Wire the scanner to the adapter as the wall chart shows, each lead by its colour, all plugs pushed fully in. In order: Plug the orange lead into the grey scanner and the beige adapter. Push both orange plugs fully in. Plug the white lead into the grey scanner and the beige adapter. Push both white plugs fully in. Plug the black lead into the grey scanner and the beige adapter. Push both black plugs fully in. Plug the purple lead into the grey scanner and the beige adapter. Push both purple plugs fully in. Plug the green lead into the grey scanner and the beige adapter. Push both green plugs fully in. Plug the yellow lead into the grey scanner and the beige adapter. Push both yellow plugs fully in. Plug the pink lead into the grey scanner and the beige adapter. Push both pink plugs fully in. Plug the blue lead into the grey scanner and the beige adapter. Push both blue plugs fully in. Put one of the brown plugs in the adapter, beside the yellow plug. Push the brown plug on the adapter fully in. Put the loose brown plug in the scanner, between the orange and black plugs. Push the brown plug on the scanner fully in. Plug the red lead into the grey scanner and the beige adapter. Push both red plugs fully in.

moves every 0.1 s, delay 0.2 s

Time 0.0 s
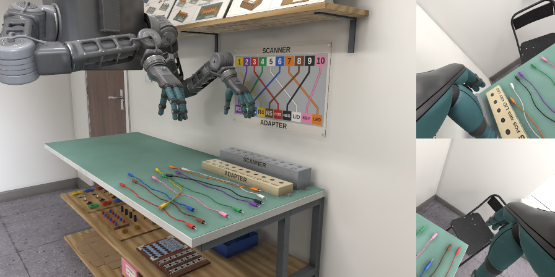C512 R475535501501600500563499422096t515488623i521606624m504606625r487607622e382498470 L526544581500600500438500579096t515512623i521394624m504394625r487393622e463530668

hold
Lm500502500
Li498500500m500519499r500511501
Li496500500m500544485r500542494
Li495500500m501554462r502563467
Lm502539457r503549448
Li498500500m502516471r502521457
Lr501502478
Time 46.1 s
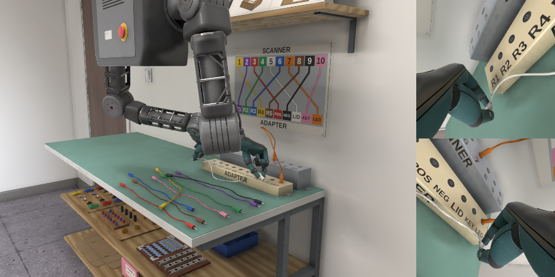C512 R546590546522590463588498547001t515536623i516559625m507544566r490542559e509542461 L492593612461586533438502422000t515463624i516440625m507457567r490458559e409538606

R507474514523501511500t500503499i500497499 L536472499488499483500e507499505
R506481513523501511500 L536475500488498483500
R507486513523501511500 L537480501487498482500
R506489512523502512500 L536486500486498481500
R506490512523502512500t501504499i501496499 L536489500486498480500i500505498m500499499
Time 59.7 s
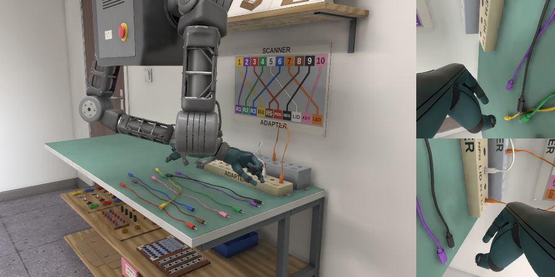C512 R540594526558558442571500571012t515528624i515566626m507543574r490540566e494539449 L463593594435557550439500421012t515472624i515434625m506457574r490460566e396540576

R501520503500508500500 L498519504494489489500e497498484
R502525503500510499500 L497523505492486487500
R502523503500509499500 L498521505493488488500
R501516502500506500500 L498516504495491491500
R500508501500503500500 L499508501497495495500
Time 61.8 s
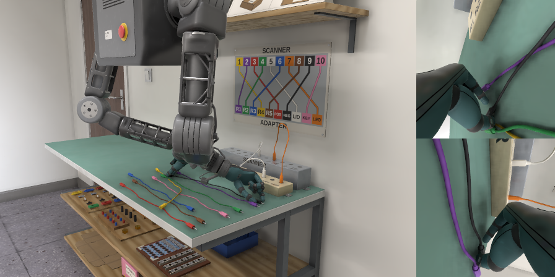C512 R541610527548557433581500558012t514528624i515566625m507543574r490540566e492542462 L463609596441576526460500408012t513473625i515435626m506457574r490460566e396540569

Lt505498500
Rt502500500
Ri501500500 Lt506497499
hold
R499501499 L497505500
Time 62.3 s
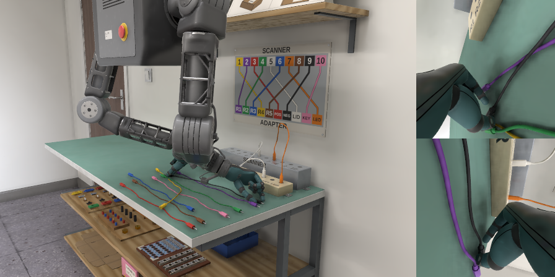C512 R541610527548557433581500558011t514528625i515566625m507543574r490540566e492542462 L463609596441576526460501408012t513473625i515435626m506457574r490460566e396540569

R499495500 L498499500i501499500
R499487500 L498490500t505497500
R499475499e502498489 L499476500t504498500
R500466499t499500500i499500500 L500466500t498501501i499500500
R500469500 L500470500t496502501
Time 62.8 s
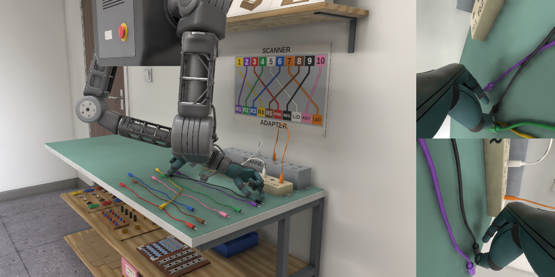C512 R540605527547558433581500558012t516528625i516566625m507543574r490540566e492542460 L462604596441576526459500409010t519470624i516434626m506457574r490460566e394539569

R500478501 L499478500t496502500
R500489500 L500488500
R500496500
hold
hold
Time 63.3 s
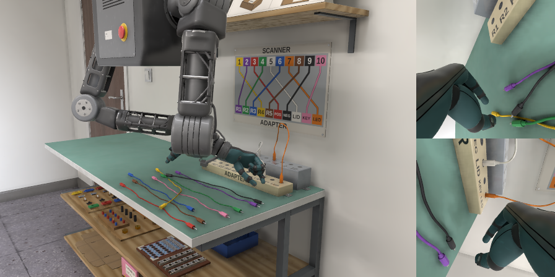C512 R541594527547558433581500558012t515528625i515566625m507543574r490540566e492541457 L462594596441577526459500409012t515472624i515434626m506457574r490460566e391538569

hold
hold
R500506500
R500513500
R500520500500499500500
R500525500
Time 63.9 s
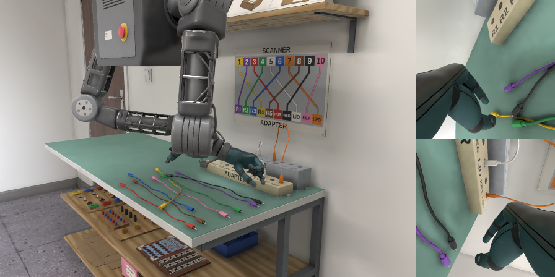C512 R540596527547557433581500558012t515528625i515566625m507543574r490540566e491541457 L462594596441576526459500409012t515472624i515434626m506457574r490460566e391539569

R500522500
R500516500
R500508500501500500500
R500503500
hold
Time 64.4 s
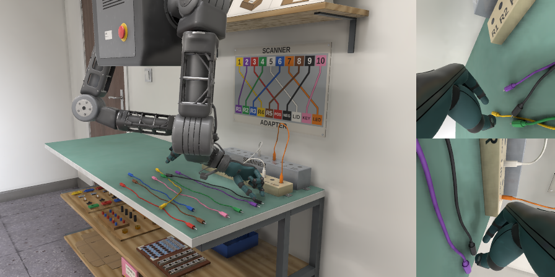C512 R540606527548557434581500559012t515528625i515566625m507543574r490540566e492542460 L462594596441576526459500409012t515472624i515434626m506457574r490460566e391539569

hold
R500504500
R500508500500500499500
R500509500
R500509500
hold
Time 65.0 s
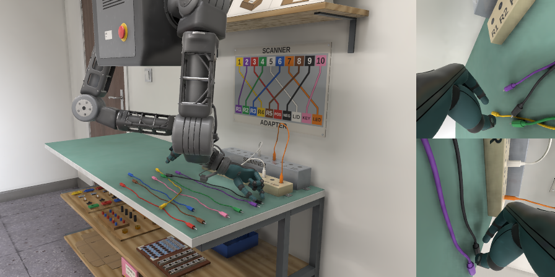C512 R540608527548557434581500559012t515528625i515566625m507543574r490540566e492542461 L462594596441576526459500409012t515472624i515434626m506457574r490460566e391539569

hold
hold
R498502498t501507500i500495500
R496502497
Rt501507500i501494500
